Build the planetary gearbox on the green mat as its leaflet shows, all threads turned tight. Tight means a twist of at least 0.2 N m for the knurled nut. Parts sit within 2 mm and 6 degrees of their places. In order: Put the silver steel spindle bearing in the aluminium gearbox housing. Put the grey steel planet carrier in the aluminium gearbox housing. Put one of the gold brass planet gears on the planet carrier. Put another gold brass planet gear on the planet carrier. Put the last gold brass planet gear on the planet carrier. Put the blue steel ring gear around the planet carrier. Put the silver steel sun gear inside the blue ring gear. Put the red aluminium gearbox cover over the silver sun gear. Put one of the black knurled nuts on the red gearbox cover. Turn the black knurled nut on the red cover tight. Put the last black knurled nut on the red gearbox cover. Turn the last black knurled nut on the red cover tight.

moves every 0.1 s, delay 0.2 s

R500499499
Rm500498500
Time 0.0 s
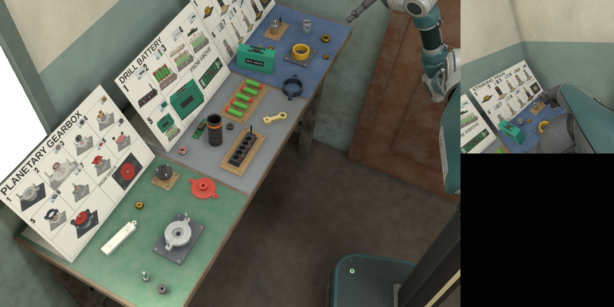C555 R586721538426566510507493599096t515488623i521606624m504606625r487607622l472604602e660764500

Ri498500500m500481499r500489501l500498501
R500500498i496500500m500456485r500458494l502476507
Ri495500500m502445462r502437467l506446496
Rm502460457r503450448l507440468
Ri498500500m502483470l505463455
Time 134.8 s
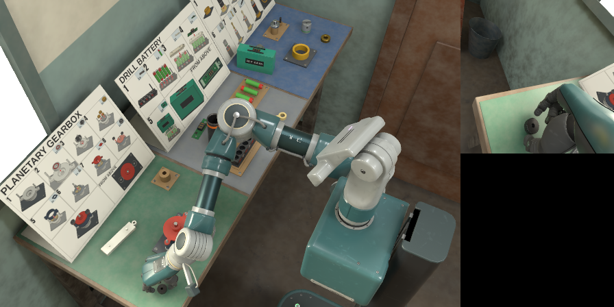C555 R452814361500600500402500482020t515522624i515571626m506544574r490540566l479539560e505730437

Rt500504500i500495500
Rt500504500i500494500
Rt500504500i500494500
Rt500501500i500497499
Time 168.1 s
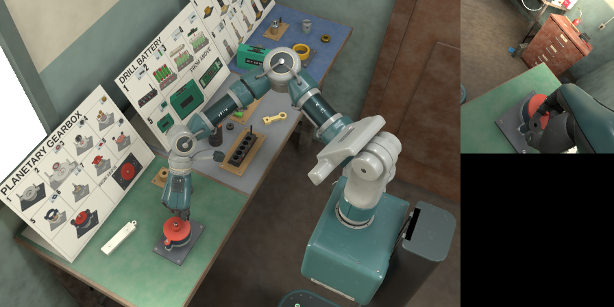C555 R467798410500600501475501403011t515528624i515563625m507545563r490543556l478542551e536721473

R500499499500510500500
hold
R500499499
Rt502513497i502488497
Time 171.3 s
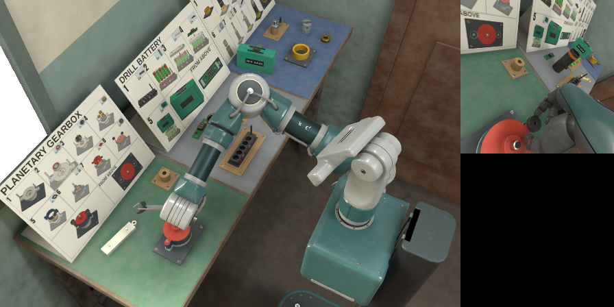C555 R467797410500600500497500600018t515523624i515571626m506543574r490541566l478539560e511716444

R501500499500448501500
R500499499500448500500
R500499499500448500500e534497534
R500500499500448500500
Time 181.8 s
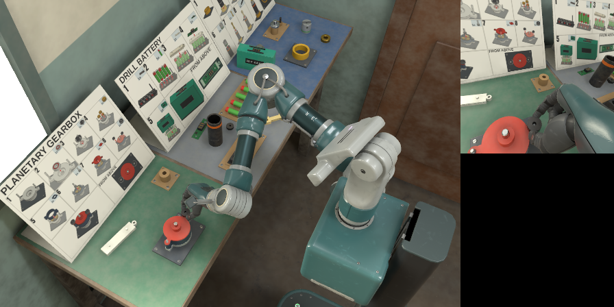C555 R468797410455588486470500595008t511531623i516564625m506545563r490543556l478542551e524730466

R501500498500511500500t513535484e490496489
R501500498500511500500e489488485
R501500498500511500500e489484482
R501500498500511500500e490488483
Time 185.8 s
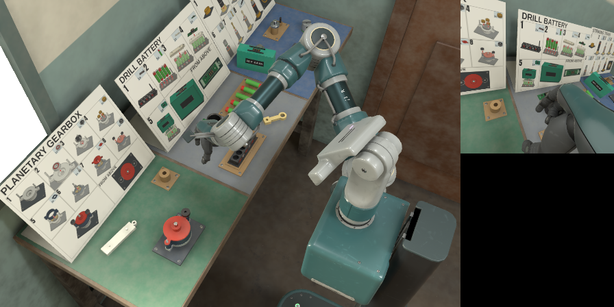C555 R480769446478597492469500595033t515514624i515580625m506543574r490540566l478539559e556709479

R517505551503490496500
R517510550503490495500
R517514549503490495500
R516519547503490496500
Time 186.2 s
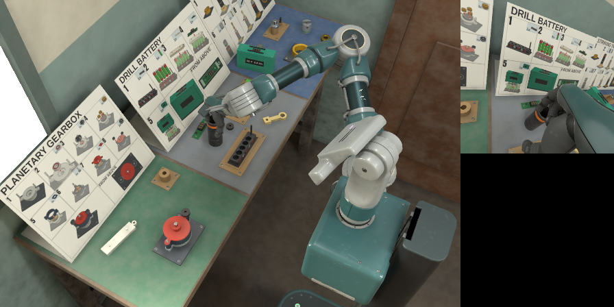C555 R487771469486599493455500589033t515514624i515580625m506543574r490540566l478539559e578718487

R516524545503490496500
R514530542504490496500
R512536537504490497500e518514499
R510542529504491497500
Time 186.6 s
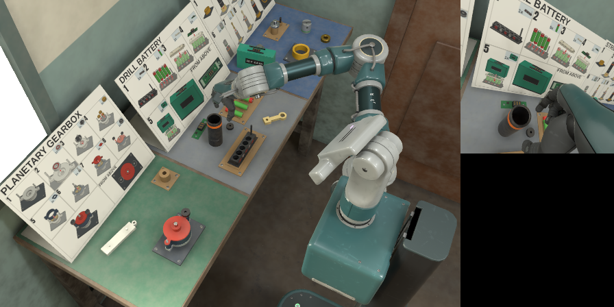C555 R494780489494600495442501581033t515514624i515580625m506543574r490540566l478539559e593728489

R507544520504491497500
R504542510503493497500
R501533503502495499500
R500518499
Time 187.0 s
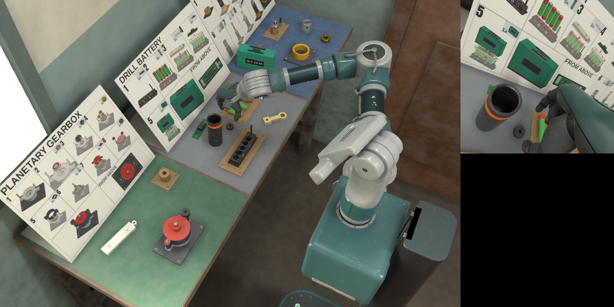C555 R498799501500600499431501572033t515514624i515580625m506543574r490540566l478539559e598733489

hold
hold
hold
hold
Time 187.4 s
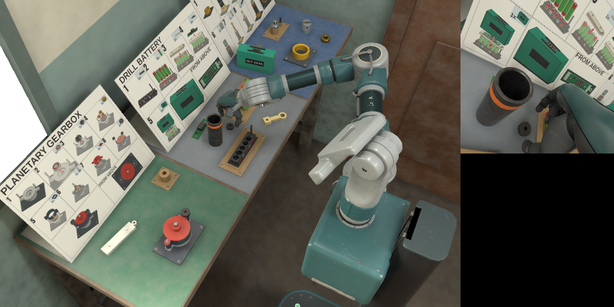C555 R498806502500600500429500570033t515514624i515580625m506543574r490540566l478539559e597735489

hold
R500499499
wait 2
R500506499t500503500i500498500
R500513499t500506500i500495500
R501516499
R501514499i500495500
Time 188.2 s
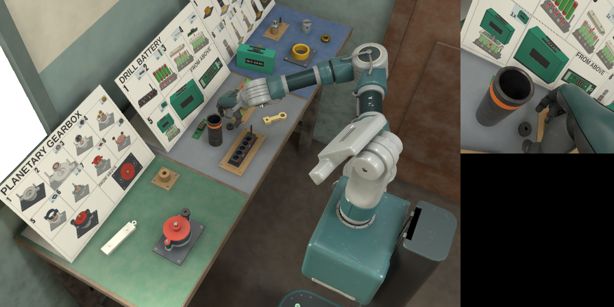C555 R498807502500600500429500570031t515516624i515579625m506543574r490540566l478539559e597736489

R501513499t500503500i500496500
R500510499i500496500
R501506499t500503500i500496500
Rt500503500i500496500
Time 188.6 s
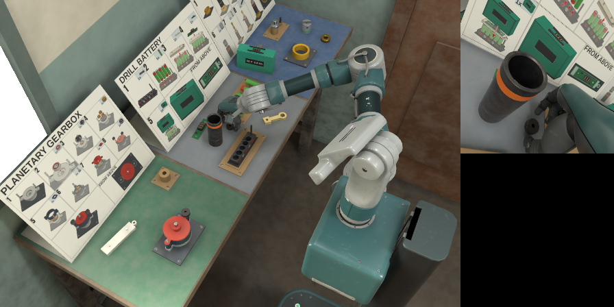C555 R498814502500600500429500570023t515521624i515573625m506543574r490540566l478539559e595737490

Ri500496500
R500499498t500503500i500496500
Rt500503500i500496500
Ri500496500
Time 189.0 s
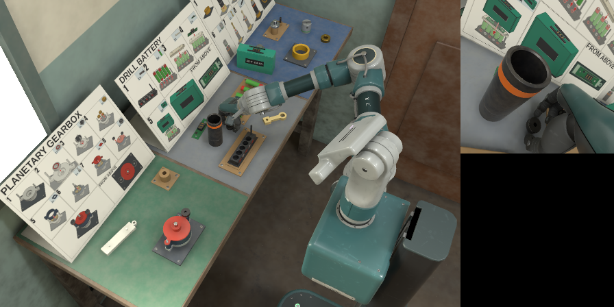C555 R498815502500600500429500570017t515524624i516568625m506543574r490540566l478539559e595737490

Rt500503500i500496500
Ri500495500
Rt499503501i499500500
Rt500503500i500496499
Rt501509498i502490497m500500497r500500498l501500498
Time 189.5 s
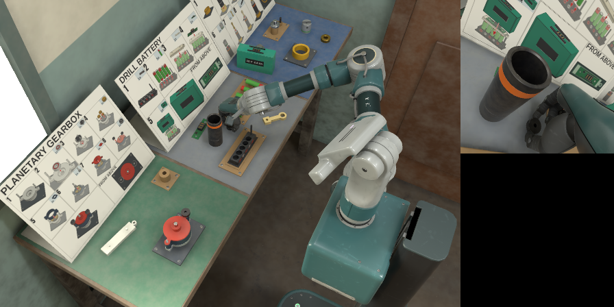C555 R498815502500600500429500570012t515526624i516564626m506543574r490540566l478539559e595737490

Rt502515495i503483494r500500497
Rt501516495m500500497l501500497
Rt501517495i502483494m500500497r500500497
Rm500500497r500500497l501500497
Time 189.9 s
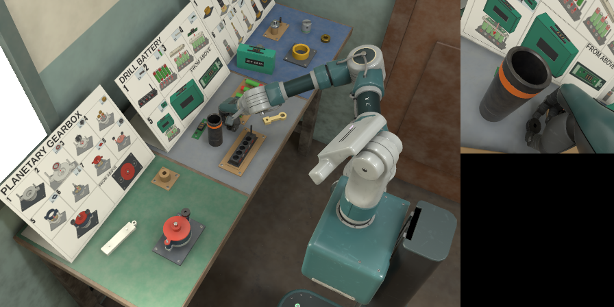C555 R498815502500600500429500570011t515528624i516563625m506544572r490540564l479539558e595737490

R500498499t502517495m500500497
R500493499m500500497r500500497l500500498
R500487499m500500497l500500498
R501478498
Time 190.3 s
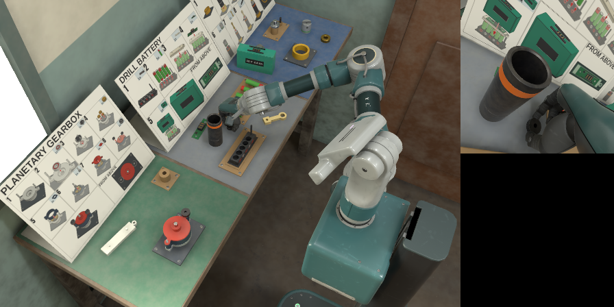C555 R498815502500600500429500570010t515528624i516562625m506544568r490540561l479539555e595737490

R501470498m500500497r500501498l500501498e506490498
R501461498e507490498
R500455498
R501454499500500499500i502484495m500501499r500501499l500501499
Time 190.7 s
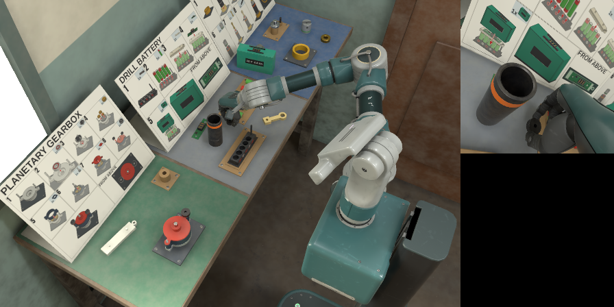C555 R498806502500600500429500570010t515528624i516562625m506544565r490540558l479540553e597735489

R501455499
R501459499
R500466498i503483494r499501499l500501500
R500479498
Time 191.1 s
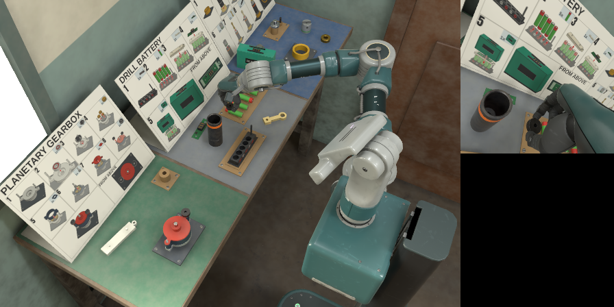C555 R498787502500600500429500570010t515528624i515563625m506545563r490542557l478541551e599732488

hold
hold
hold
hold
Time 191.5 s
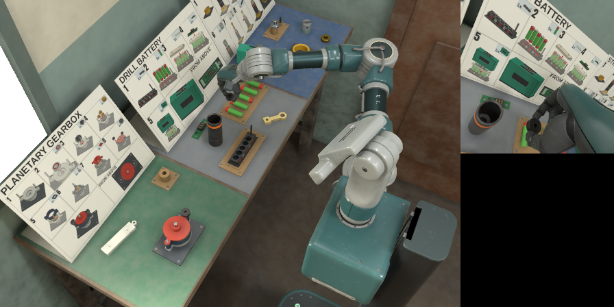C555 R498778502500600500429500570011t515528624i516563625m506545563r489542556l478542551e600730488

hold
B500507500
B500519500
B500533500
B501545501
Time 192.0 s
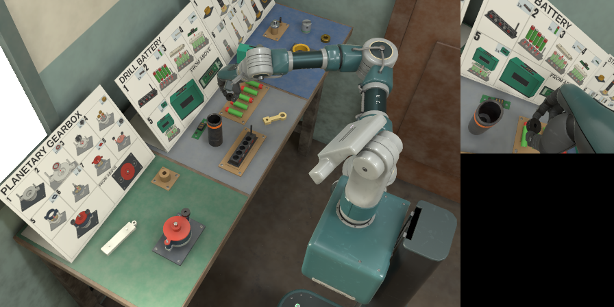C555 R498778502500600500429500570011t515528624i516563625m506545563r489542556l478542551e599730487

B501555501
B501561500
B500563500
B500562500
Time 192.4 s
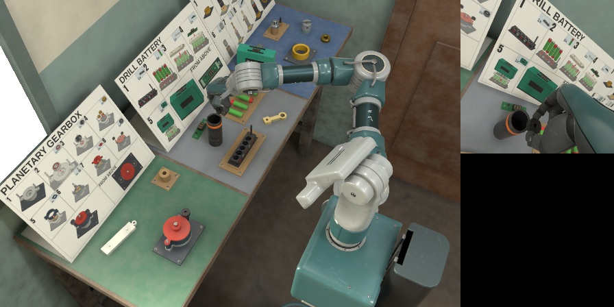C555 R491778488501600500429500570011t515528624i516563625m506545563r489542556l478542551e590730472

B500558500
B501551500
B501541500
B501530500
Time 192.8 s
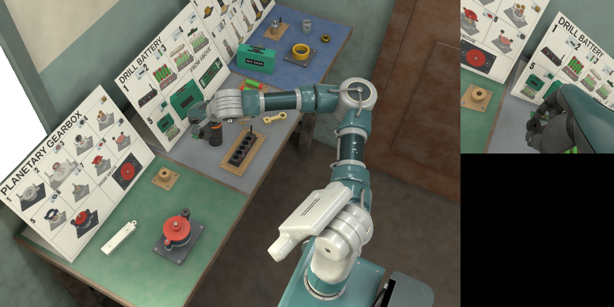C555 R476778462501600500429500570011t515528624i516563625m506545563r489542556l478542551e578730448

B500517500
hold
hold
hold
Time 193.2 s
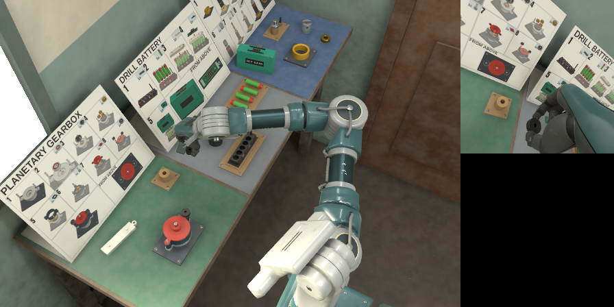C555 R469778450501600500429500570011t515528624i516563625m506545563r489542556l478542551e571730436

hold
hold
hold
hold
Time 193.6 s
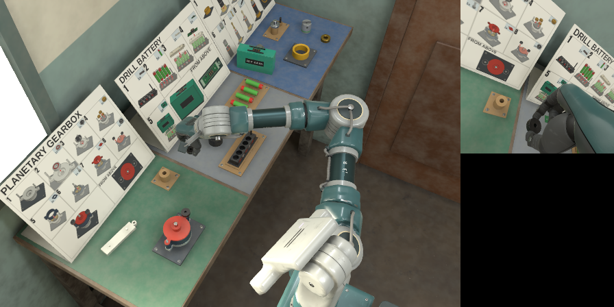C555 R470778451500600500429500570011t515528624i516563625m506545563r489542556l478542551e571730437

hold
R498495489500495500500
R495490477500489500500
R493489467500485500500
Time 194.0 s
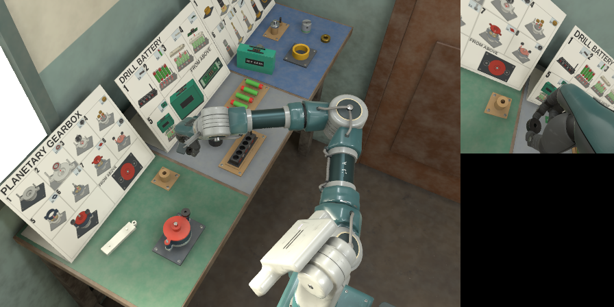C555 R469778450501600500429500570011t515528624i516563625m506545563r489542556l478542551e571730436

R492492462500482500500
R491496460500481500500
R491499459500481500500
R491501459500481500500
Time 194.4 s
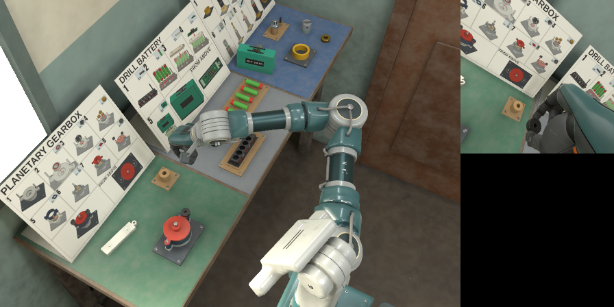C555 R467774438501600500416500554011t515528624i516563625m506545563r489542556l478542551e570729436

R492503459500481500500e491494500
R491504459500481500500
R491506460500481500500
R491509460499482500500
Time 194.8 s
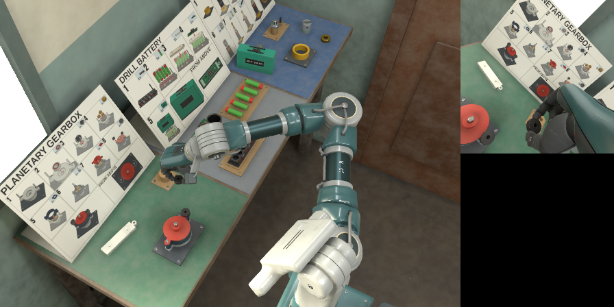C555 R463775421501600501404501528011t515528624i516563625m506545563r489542556l478542551e566728437

R492511461499482500500
R492512462500481501500
R492515463500481501500t503517495i502484495
R493520467500482500500e480499500
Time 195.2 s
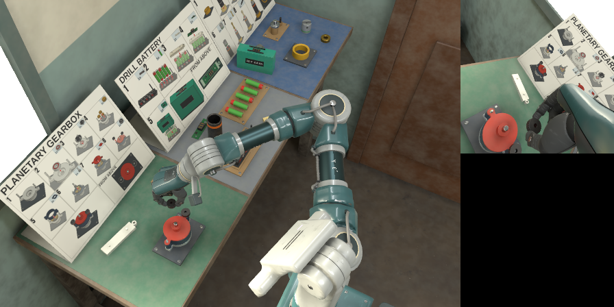C555 R459779404501600500400501501011t515528624i516563625m506545563r489542556l478542551e559726437

R494523473500484500500e482501500
R497522483499488500500
R499519492499493500500
R500511497500497500500
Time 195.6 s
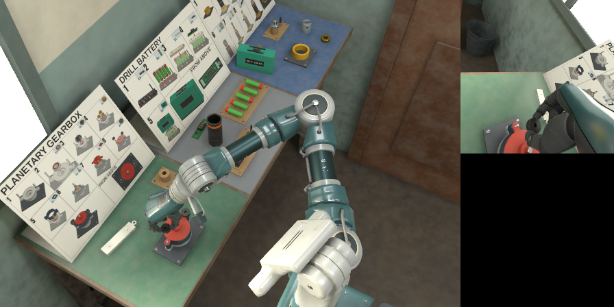C555 R455787391501600501403501474010t516528624i515563625m506545563r489542556l478542551e550726437

hold
hold
hold
R501504498
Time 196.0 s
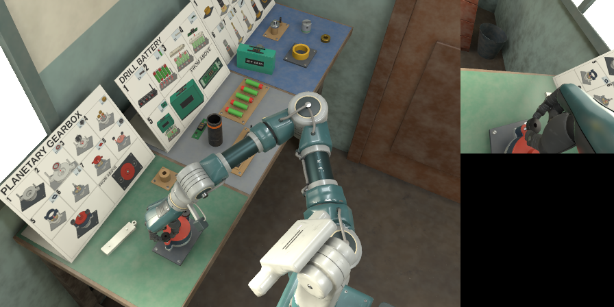C555 R455793389501600500405501468010t516528624i515563625m506545563r489542556l478542551e548728437

R501508498
R500510498
R500508498
R500504499t500517495i503483494
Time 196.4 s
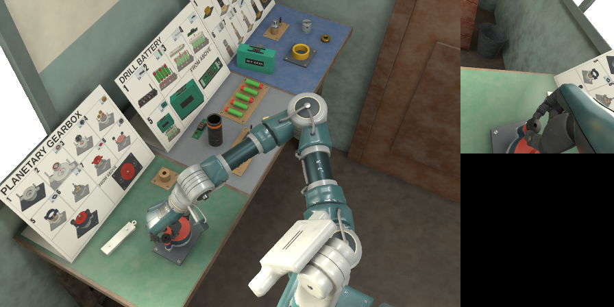C555 R455795389501600500405501468010t516528624i515563625m506545563r489542556l478542551e548729438

hold
R500501498
hold
R501500498500501500500
R500501499500507500500
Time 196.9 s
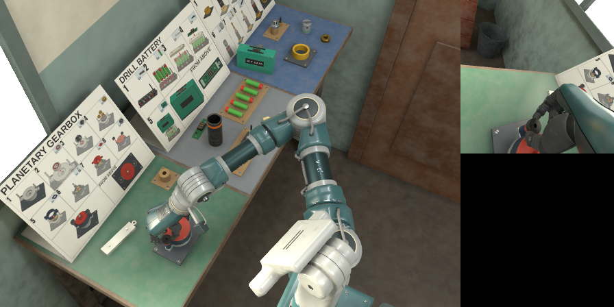C555 R455796389501600500405501468011t516528624i515562625m506545563r489542556l478542551e547730438

R500502499500516500500
R500502498500527500500
R500501499500537500500
R500501500500544500500
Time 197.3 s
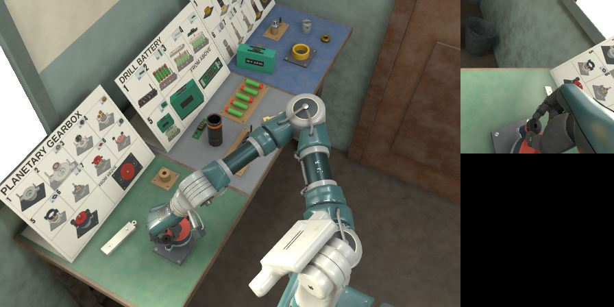C555 R455797389501600500401501484011t514528624i516562625m506545563r489542556l478542551e547730438

R500501500500549500500
R500501500500552500500
R501501500500553500500t504518495i502484495
R501501499501554500500
